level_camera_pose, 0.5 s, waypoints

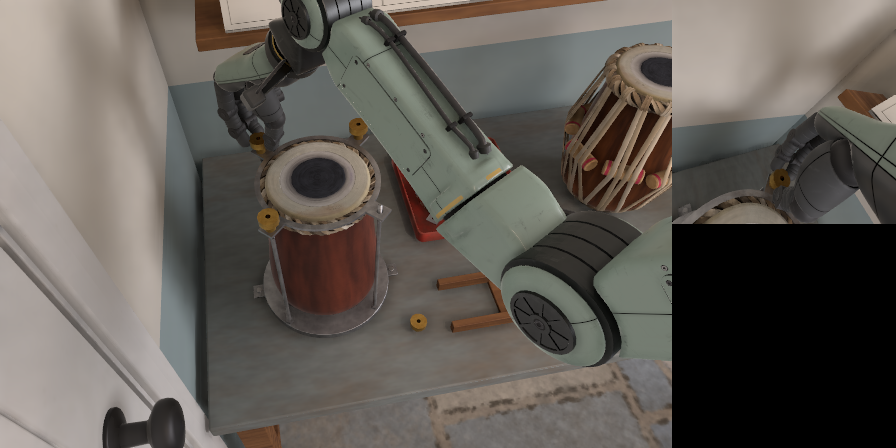R -123 506 545, 0 100 0, -74 0 67, 15, tips 13 38 148, 32 72 150, 7 73 149, -13 50 68. Base. Camera 795, -2 79 61, 100 3 0
R469626386500600500426500567015t500500500i500500500m500500500r500500500 B500500500

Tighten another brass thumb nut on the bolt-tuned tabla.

R469626386500600500487500599000t514526491i496485494m500491496r500502499 B500500499
